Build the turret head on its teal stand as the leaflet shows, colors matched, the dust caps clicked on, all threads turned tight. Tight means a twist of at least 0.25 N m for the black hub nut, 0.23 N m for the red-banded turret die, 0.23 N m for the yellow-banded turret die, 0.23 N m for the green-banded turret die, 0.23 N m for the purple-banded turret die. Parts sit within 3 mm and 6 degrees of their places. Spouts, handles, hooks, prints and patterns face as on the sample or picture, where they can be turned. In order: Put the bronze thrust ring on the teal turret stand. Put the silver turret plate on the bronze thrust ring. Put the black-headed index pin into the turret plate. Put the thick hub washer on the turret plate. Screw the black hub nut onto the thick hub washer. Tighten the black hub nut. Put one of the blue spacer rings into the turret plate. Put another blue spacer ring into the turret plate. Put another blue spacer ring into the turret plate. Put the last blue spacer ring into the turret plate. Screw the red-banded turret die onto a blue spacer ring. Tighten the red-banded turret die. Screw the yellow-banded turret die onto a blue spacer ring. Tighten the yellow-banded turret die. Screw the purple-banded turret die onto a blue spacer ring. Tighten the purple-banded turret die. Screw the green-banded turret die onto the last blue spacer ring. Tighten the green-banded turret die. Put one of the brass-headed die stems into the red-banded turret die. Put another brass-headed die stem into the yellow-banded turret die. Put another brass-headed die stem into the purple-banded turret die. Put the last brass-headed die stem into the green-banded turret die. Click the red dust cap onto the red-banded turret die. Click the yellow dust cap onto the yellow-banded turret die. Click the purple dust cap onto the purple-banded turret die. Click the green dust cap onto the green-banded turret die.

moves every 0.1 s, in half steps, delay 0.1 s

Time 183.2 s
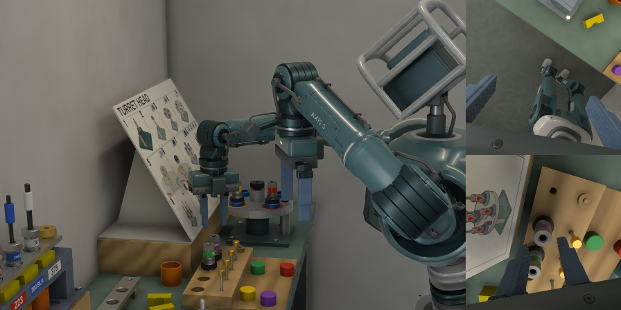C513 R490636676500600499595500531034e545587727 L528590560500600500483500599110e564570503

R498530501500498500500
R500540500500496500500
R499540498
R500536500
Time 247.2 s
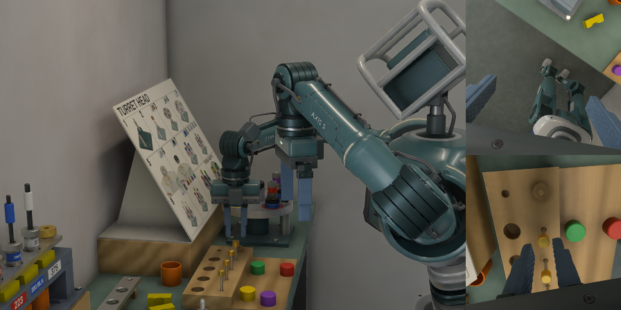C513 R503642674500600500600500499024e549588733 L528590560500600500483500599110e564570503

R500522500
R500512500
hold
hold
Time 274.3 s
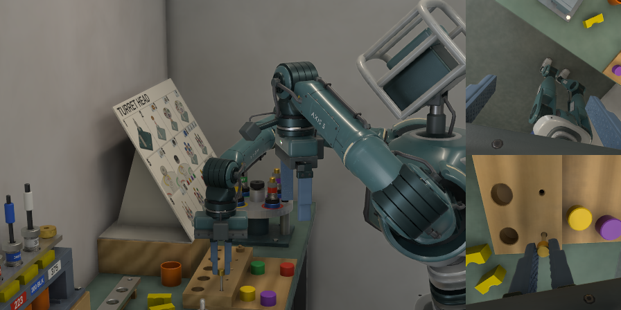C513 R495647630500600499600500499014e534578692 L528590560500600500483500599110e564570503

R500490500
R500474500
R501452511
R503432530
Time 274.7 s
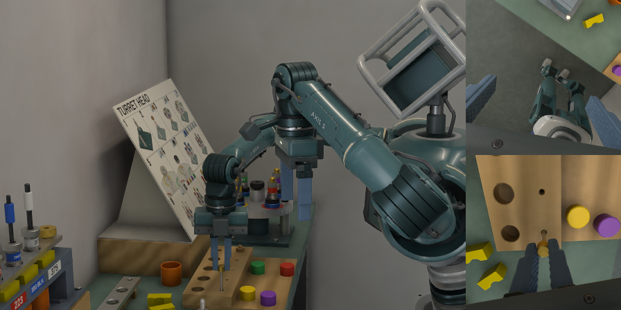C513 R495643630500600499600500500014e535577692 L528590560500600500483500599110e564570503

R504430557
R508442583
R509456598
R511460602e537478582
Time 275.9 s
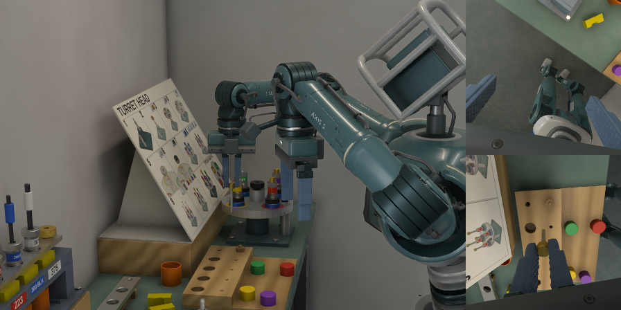C513 R501613686500600499600500499014e557566733 L528590560500600500483500599110e564570503

R511460602
R509460603e545498535
R509462603e542496529
R510466604e538500527
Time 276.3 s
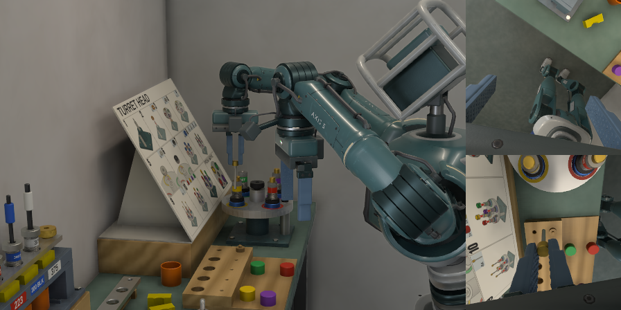C513 R503605708500600499600500499014e567566742 L528590560500600500483500599110e564570503

R510470604
R511474606
R510478607
R511480609
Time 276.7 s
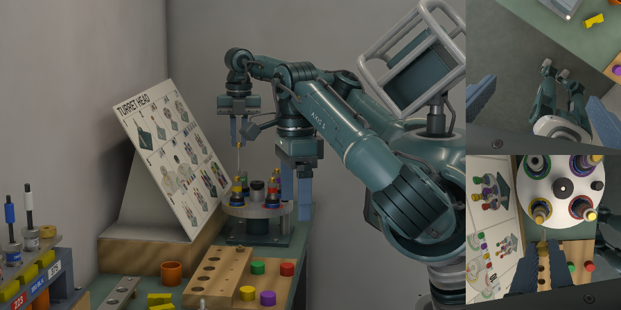C513 R506599730500600499600500499014e574567747 L528590560500600500483500599110e564570503

R511488602
R510502591
R508520567
R503532535
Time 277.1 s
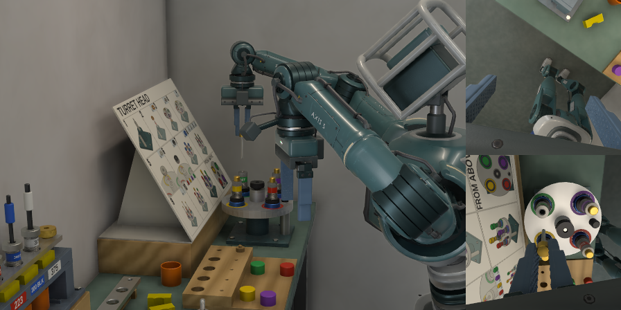C513 R508598750500600499600500499014e578569750 L528590560500600500483500599110e564570503

R501530511
hold
R499504498
hold
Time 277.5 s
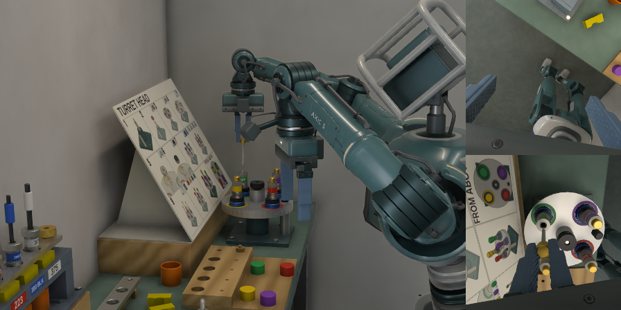C513 R508602753500600499600500499014e579572751 L528590560500600500483500599110e564570503

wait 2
R499514503e503498501
R500528504
R500534504
R501536502
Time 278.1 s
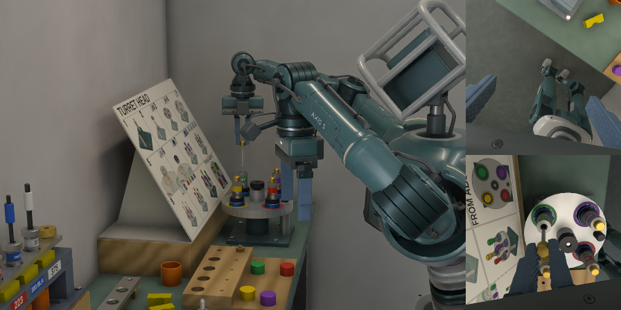C513 R508605753500600499600500499014e580572752 L528590560500600500483500599110e564570503

R499542498
R500550496
R500552496
R499548498
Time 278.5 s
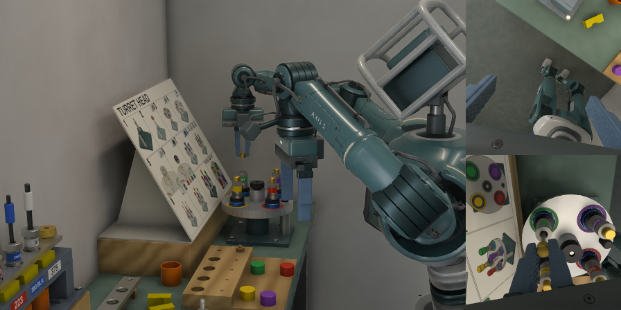C513 R508614753500600499600500499014e581576754 L528590560500600500483500599110e564570503

R499538498
R500526500
R500512500
hold
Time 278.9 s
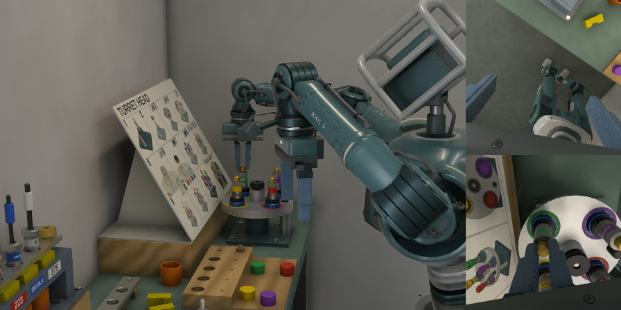C513 R508622753500600499600500499014e582579755 L528590560500600500483500599110e564570503

hold
R500502500500500500510
hold
hold
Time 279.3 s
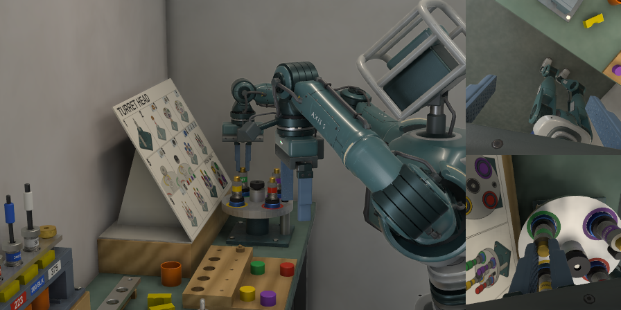C513 R508623753499600499600501499019e582579755 L528590560500600500483500599110e564570503

hold
R501490497
R501474497
R506464478
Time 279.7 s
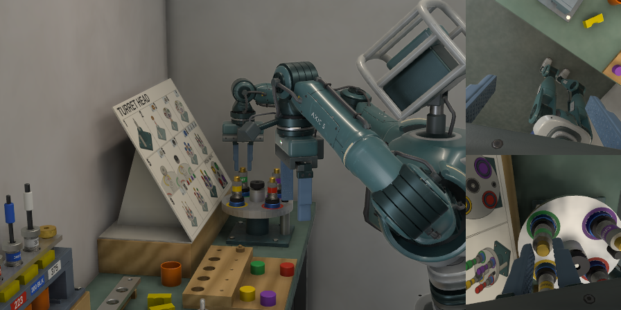C513 R508622752500600499600500499024e582579755 L528590560500600500483500599110e564570503

R515468448
R523482418500500500518e512486500
R529496404
R530504398
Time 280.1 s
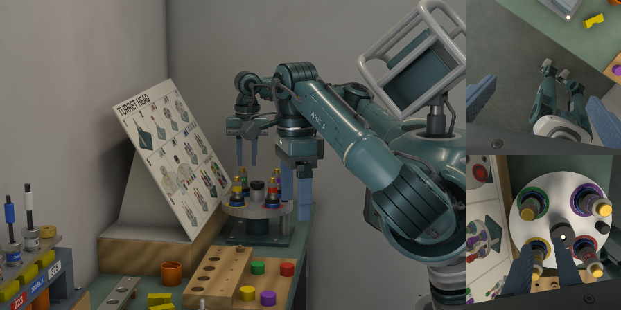C513 R512616740499600500600501499030e583576755 L528590560500600500483500599110e564570503

R530506394
R530510394
R529520397499498498500e486490492
R529530401e480490488
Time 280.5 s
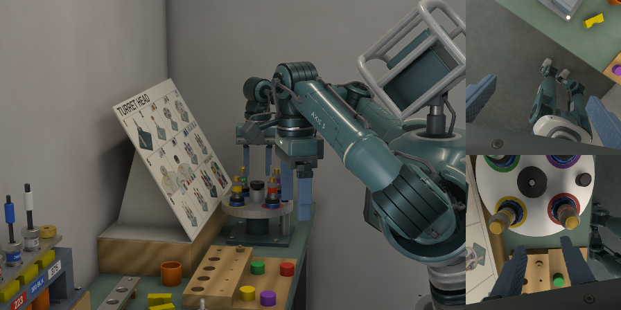C513 R518618719499600500600501499042e583575754 L528590560500600500483500599110e564570504

R529540404497500499500e474494487
R527546405e469496485
R526548407e461496480
R526550407e456496474
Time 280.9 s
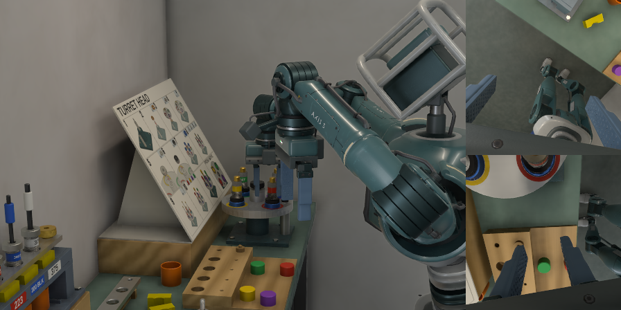C513 R524626698499600500600501499042e578573751 L528589560500600500483500599110e564569504

R528550406e450494468
R528548406
R527548409
R525552417
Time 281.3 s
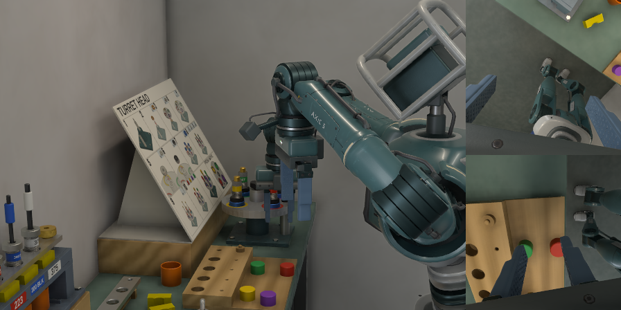C513 R529637679500600500600500499042e567572745 L528589560500600500483500599110e564570504

R519556432
R513554454
R506546478
R502532495
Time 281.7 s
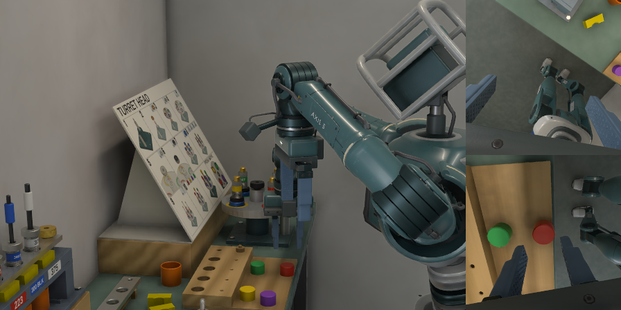C513 R533648666500600500600500499042e556574736 L528590560500600500483500599110e564570504

R500516500
R500504500500498500500
hold
hold
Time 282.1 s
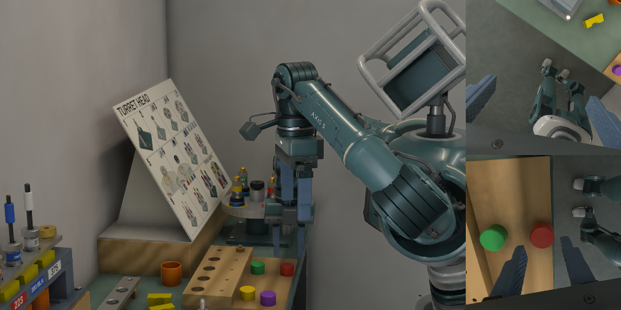C513 R533651666500600500600500500042e554577735 L528590560500600500483500599110e564570504

R498512501
R497524504e497506499
R497534504e495510498
R497536504
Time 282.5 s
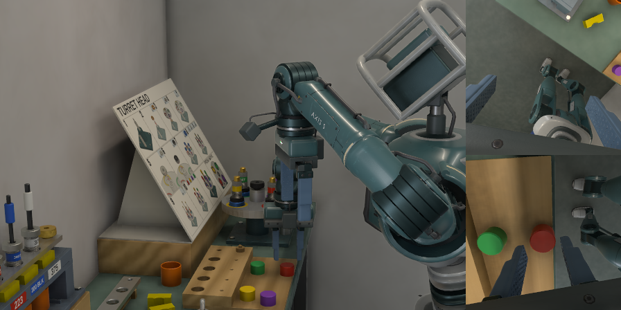C513 R533654666500600500600500500042e554577735 L528590560500600500483500599110e564570504

R500532500
R500526500
R500514500
R500506500
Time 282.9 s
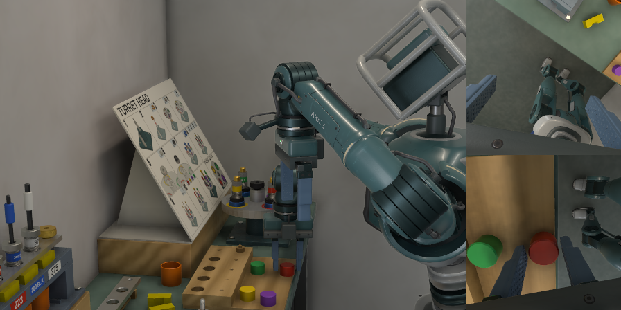C513 R532660666500600500600500500042e552580734 L528590560500600500483500599110e564570504

hold
hold
R500500500500500500482
hold
hold
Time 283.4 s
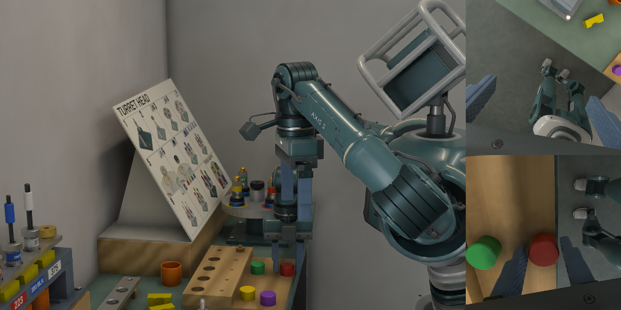C513 R532661666500600500600500500036e552581734 L528590560500600500483500599110e564570504

hold
R501496502
R500482504
R499464510
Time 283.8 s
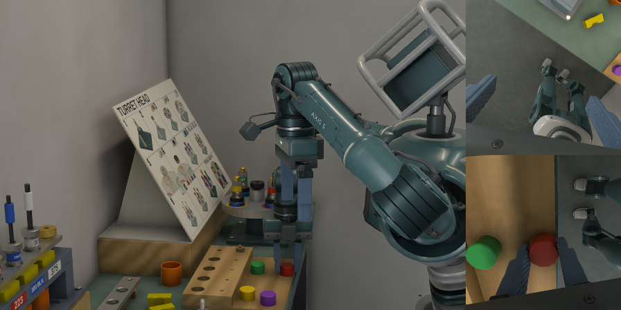C513 R532661666500600500600500500032e552581734 L528590560500600500483500599110e564570504

R496444530
R495432553
R493428573
R492428580
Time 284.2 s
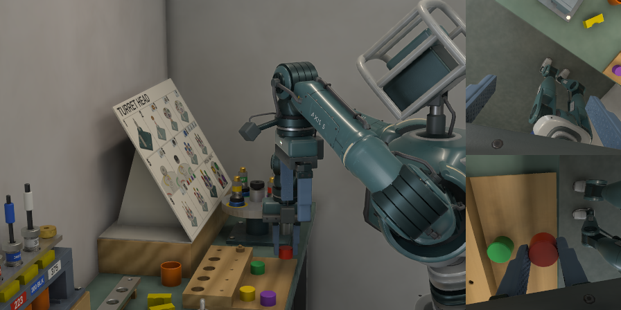C513 R532650673499600499600501500032e559577740 L528590560500600500483500599110e564570504

R491428583e573484544
R490430581e569486537
R492430580
R491428583
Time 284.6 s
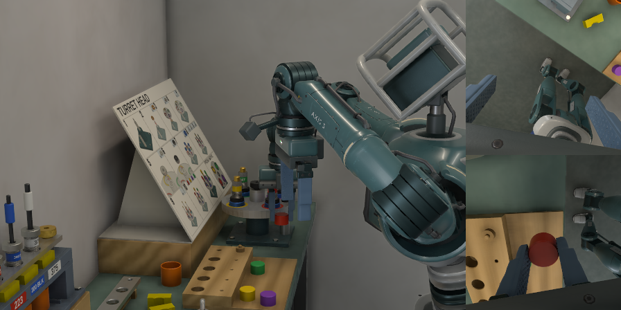C513 R530635690499600499600501500032e575574750 L528590560500600500483500599110e564570503

R491428583
R491428583
R493428582502502499500
R491430583
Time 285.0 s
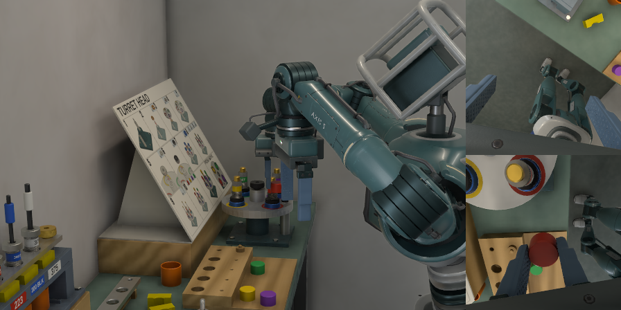C513 R529620707500600499600500500032e586574755 L528590560500600500483500599110e564570503

R491444578
R492462571e521496504
R496496546
R499522519
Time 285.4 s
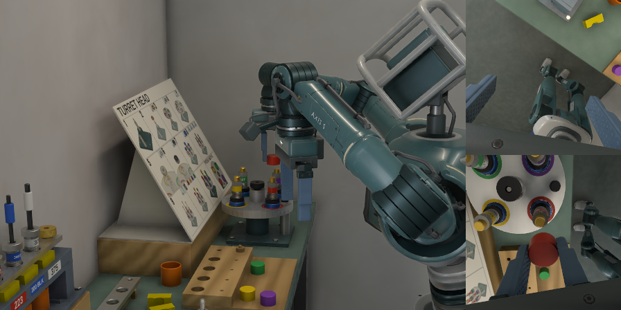C513 R527608723500600499600500500032e591574756 L528590560500600500483500599110e564570503

R499522503
hold
R499502498
hold
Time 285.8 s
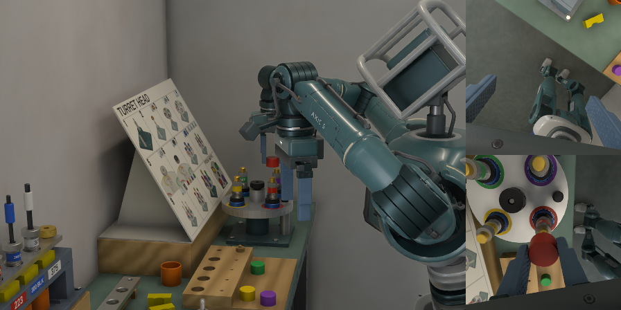C513 R527611726500600499600500499032e592575757 L528590560500600500483500599110e564570504

R500500500
hold
R500510500
R500528500
R500542500
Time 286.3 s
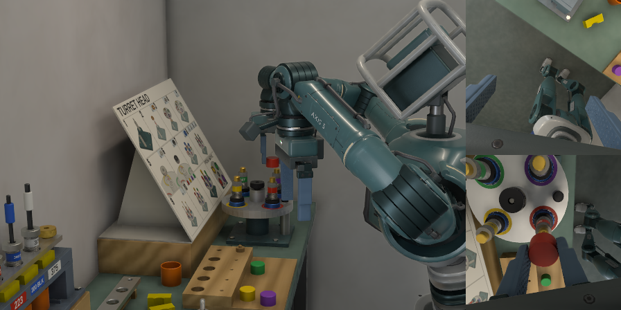C513 R527611726500600499600500500032e592576757 L528590560500600500483500599110e564570504

R500546500
R500542500
R500534500
R500526500
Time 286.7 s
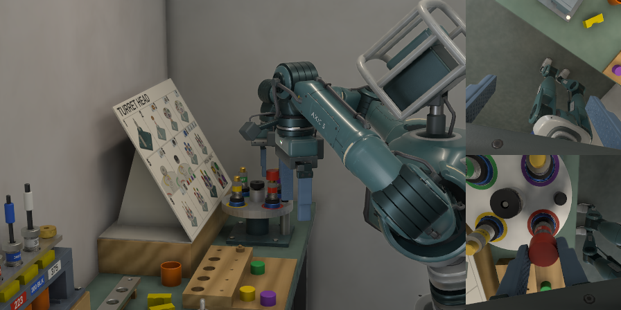C513 R527620726500600499600500499032e593579758 L528590560500600500483500599110e564570504

R500522500
R500520500
hold
hold
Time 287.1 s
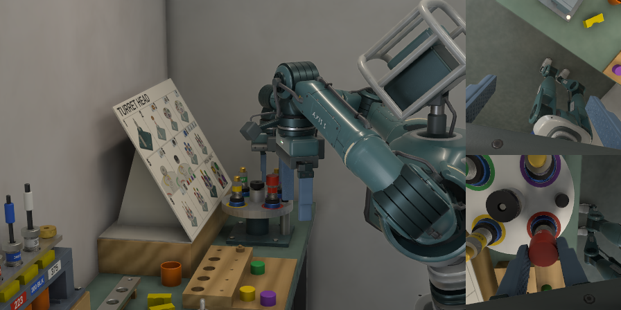C513 R527623726499600500600501499032e593580759 L529590560500600500483500599110e564570504

R500514500
R500510500
R500504500
R500498500
hold
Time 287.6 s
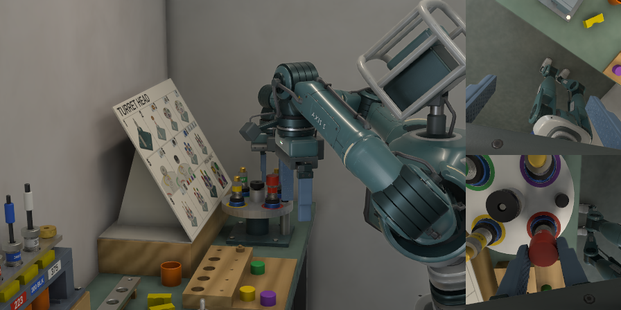C513 R527623726500600499600500499032e593580759 L528590560500600500483500599110e564570503

hold
hold
R500498500500500500510
R500498500500500500509
hold
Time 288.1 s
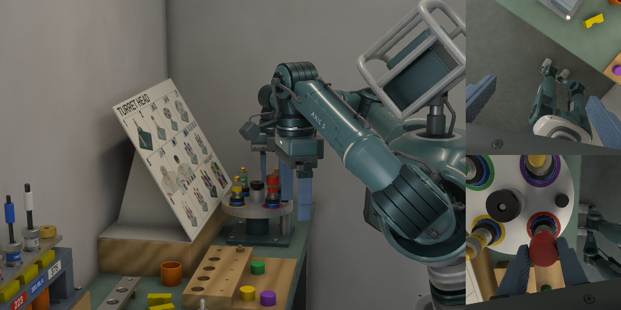C513 R527623726500600499600500499035e593580758 L528589560500600500483500599110e564570504

hold
R500490500
R501472497
R497460479500494500500
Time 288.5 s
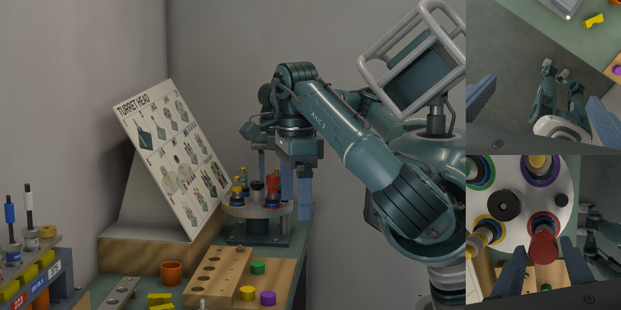C513 R527621726500600499600500499041e593580758 L528590560500600500483500599110e564570504

R491462448500482500500e472464483
R485480419500474500500
R481504401500470500500
R480526394500468500500
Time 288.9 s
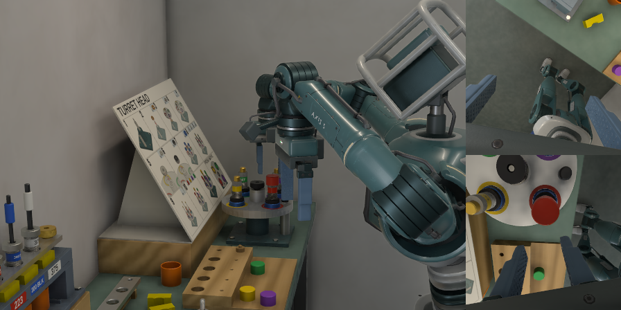C513 R525615714500600499599500513041e588574755 L528590560500600500483500599110e564570504

R479534393500466500500
R481536396500466500500e431484459
R481538396498466501500e430488452
R482538393497466499500e426494445
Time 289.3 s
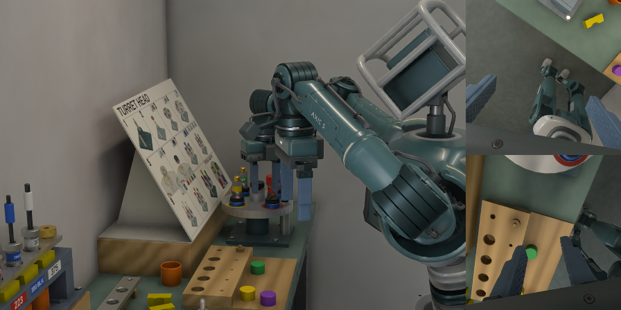C513 R520622692500600500593500536041e573570748 L528590560500600500483500599110e564570504

R480538394497466499500e425498439
R479536397500468500500
R481538396501468502500
R480538394498468501500
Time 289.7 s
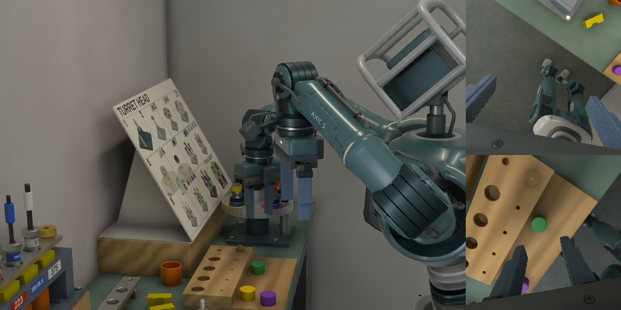C513 R516630670501600500582499558041e557569735 L528589560500600500483500599110e564570504

R480538394498466501500
R481536396498466501500e445514414
R482536395500466500500
R483542404500470500500
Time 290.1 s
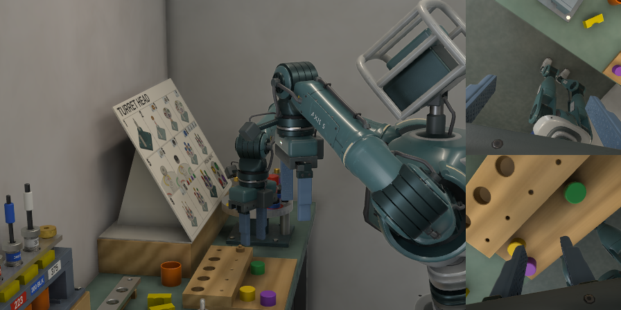C513 R512638647501600500565500576041e544572718 L528590560500600500483500599110e564570504

R485548419498476501500
R488550445498482501500
R494546473
R499532494
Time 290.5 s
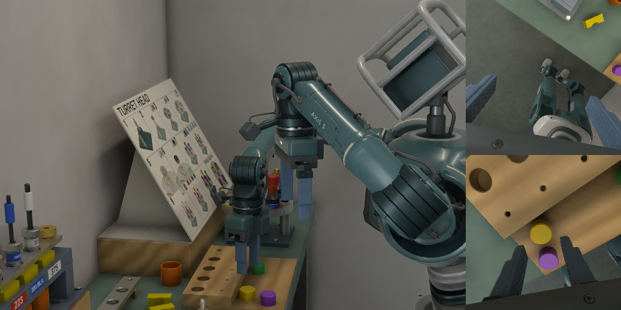C513 R509647632501600499552500585041e536579702 L528590560500600500483500599110e564570504

R500516500
hold
hold
R500514500
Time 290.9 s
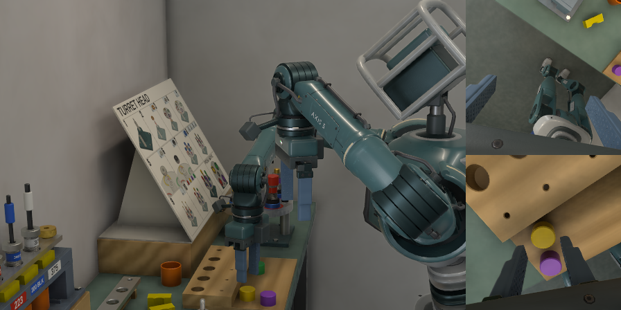C513 R509651632501600499552500585041e535581701 L528590560500600500483500599110e564570504

R498526501
R498536501500498500500
R498536501
R500534500
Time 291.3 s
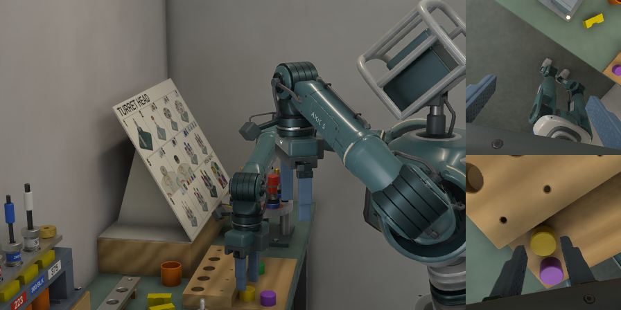C513 R509656632501600499551500586041e535583700 L528590560500600500483500599110e564570504

R500526500
R500516500
hold
hold
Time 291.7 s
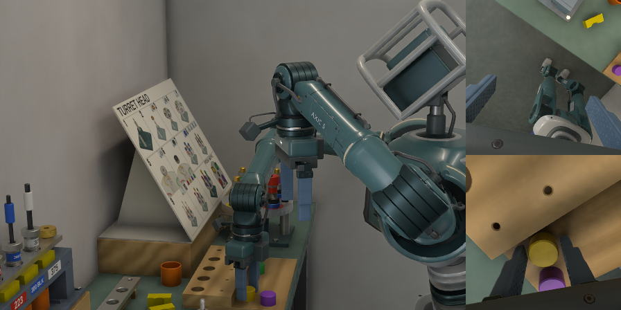C513 R509661632501600499551500586041e534586700 L528590560500600500483500599110e564570504

hold
R500498500500500500483
hold
R500500500
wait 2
